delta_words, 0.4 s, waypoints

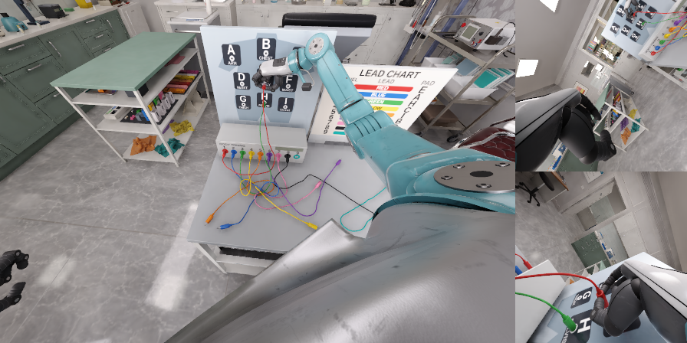R 20 314 636, -29 88 38, -94 -34 8, 2, tips 17 35 105, 18 58 108, 6 46 61. L -488 416 53, -25 83 49, -3 50 -86, 13, tips 18 -27 107, 17 -67 108, 7 -43 74. Base. Head -33 52. Camera 598, 0 79 62, 100 0 0

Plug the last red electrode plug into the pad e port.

R right 1 up 1 away 2 close 2t501508496i502492495m500500501 L close 1t500500500i500500500m500500500 B500500500 E500500
